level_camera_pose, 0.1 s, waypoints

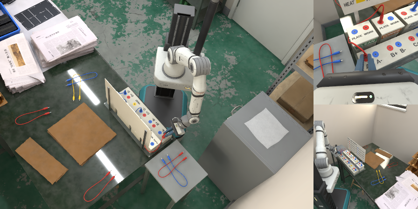R 248 1800 800, -66 71 -24, -35 -1 94, 11. Base. Camera 1888, 9 87 49, 99 -10 0
R562950450434571476465499594011 B500500500

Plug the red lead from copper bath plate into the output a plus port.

R562953450434571476465499594000
